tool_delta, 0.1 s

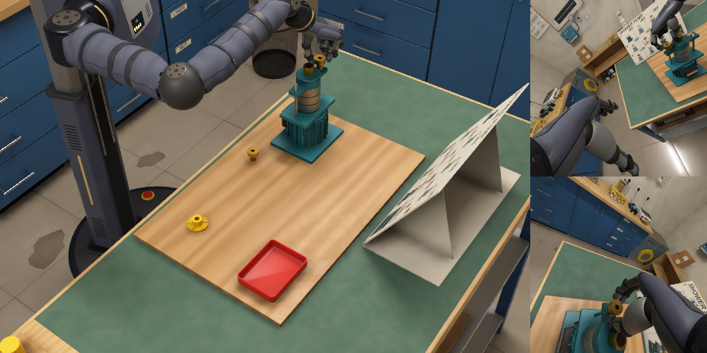R 100 1023 1450, -1 100 0, 88 1 48, 28, tips 15 25 125, 23 68 125, 6 68 125, -10 41 57, -22 41 52. L 12 929 1802, 0 100 0, -89 0 45, 96, tips 15 12 123, 21 -106 124, 4 -106 125, -13 -107 122, -28 -104 102. Base. Camera 1261, -2 70 71, 100 3 0

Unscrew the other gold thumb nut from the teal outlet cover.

R500500500500500550501t500499500i500501500m500500500r500499504l500499503 L500500500 B500500500
